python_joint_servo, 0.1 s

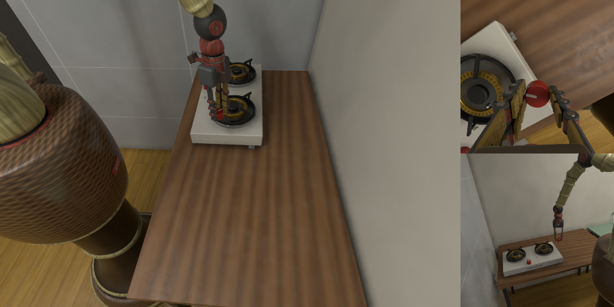R joints -21 18 43 92 -1 27 58, 514 180 994, 0 -1 -100, -60 -80 1, 36. Torso joints 407. Base. Camera 531 -429 1501, 2 64 -77, 100 -6 -3
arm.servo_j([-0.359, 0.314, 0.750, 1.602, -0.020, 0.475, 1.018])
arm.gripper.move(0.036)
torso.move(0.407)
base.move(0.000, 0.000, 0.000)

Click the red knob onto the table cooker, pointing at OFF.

arm.servo_j([-0.457, 0.319, 0.733, 1.586, -0.001, 0.502, 1.282])
arm.gripper.move(0.026)
